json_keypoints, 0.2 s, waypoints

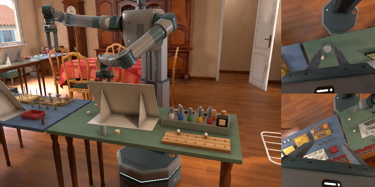R 520 -464 1234, 0 0 -100, 26 97 0, 128. L 318 -163 895, -1 1 -100, -22 98 1, 55. Base. Camera 1523 1029 1394, -78 -56 -29, -58 81 -2
{"right": {"points": [520.2, -464.6, 1354.4, 500.5, -535.9, 1234.4, 539.0, -393.0, 1234.4]}, "left": {"points": [318.9, -164.3, 1015.0, 309.6, -126.5, 895.4, 326.3, -200.0, 894.6]}, "base": [0.0, 0.0, 0.000]}

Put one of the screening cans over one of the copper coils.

{"right": {"points": [520.4, -463.8, 1354.6, 500.7, -535.1, 1234.6, 539.1, -392.2, 1234.7]}, "left": {"points": [319.4, -163.6, 1008.7, 310.5, -126.7, 888.8, 327.2, -200.2, 888.6]}, "base": [0.0, 0.1, 0.000]}
